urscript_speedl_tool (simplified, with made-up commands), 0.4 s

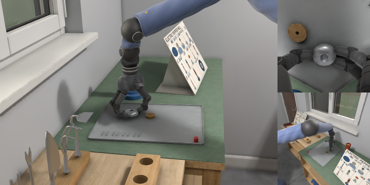R -47 630 1339, 0 100 0, -89 -1 -46, 47, tips 0 -36 162, 15 34 162, -15 34 163. Base. Camera 647, -1 37 93, 100 3 0

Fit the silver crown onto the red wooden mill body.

speedl(in_tool([-0.038, -0.020, -0.167, 0.00, 0.00, 0.00]), a=5)
rq_move(200)
set_thumb([0.000, 0.000, 0.000])
set_index([0.000, 0.000, 0.000])
set_middle([0.000, 0.000, 0.000])
set_base([0.000, 0.000, 0.000])
